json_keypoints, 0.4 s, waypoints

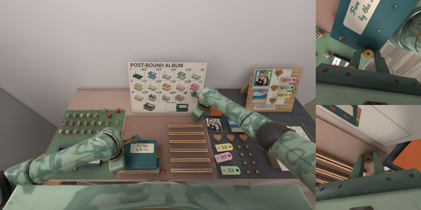R 495 -235 800, -1 0 -100, 67 -74 0, 24. L 237 151 889, 0 1 -100, -95 -31 0, 33. Base. Head 0 54. Camera 107 0 1473, 58 0 -81, 0 -100 0
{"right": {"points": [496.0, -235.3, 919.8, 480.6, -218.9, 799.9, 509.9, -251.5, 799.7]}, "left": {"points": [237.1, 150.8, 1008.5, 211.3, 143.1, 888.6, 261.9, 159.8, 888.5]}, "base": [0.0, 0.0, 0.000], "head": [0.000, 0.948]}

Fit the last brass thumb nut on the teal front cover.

{"right": {"points": [495.3, -235.2, 920.1, 488.0, -227.6, 800.1, 501.4, -242.4, 800.0]}, "left": {"points": [237.7, 150.6, 1008.1, 227.8, 126.4, 888.0, 246.4, 176.3, 888.2]}, "base": [0.3, 0.3, 0.000], "head": [0.002, 0.947]}
